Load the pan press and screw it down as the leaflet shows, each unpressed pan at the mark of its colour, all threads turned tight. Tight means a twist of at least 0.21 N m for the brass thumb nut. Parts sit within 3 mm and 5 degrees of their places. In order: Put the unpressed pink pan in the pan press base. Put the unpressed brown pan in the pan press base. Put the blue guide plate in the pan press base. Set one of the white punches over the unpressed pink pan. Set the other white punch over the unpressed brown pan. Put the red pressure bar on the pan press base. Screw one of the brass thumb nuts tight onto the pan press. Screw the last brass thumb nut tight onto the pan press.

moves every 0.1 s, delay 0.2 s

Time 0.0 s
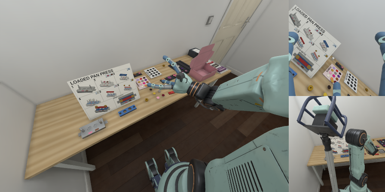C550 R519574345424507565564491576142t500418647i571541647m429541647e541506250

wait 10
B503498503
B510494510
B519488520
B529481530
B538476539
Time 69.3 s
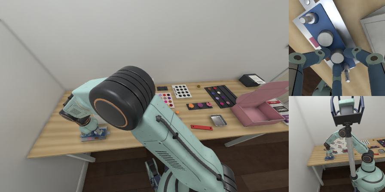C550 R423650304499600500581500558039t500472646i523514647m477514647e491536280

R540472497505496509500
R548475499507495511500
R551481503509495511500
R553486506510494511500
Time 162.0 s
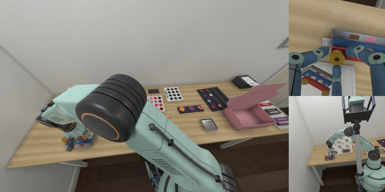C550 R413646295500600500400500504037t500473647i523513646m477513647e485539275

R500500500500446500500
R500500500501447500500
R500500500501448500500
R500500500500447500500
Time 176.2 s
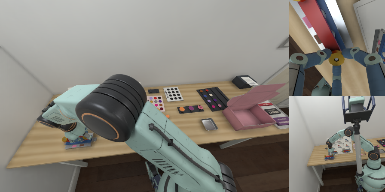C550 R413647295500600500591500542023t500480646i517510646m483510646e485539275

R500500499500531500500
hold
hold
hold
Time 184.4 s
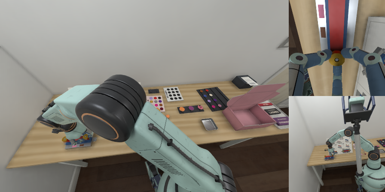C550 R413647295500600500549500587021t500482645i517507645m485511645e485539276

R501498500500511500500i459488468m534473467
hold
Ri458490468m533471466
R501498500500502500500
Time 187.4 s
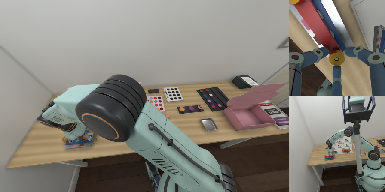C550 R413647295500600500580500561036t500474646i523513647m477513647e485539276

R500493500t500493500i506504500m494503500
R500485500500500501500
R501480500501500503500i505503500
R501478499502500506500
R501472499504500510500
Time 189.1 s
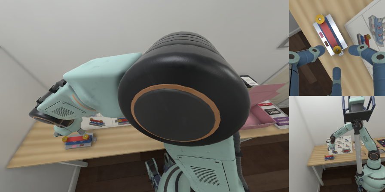C550 R413619295468594512577518562050t500467646i528516647m471516647e508519269

hold
hold
hold
hold
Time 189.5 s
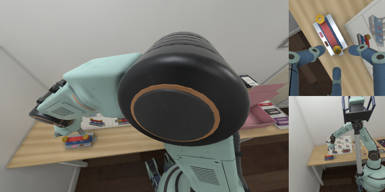C550 R413619295468594512577518562050t500467646i528516647m471516647e508519269

done
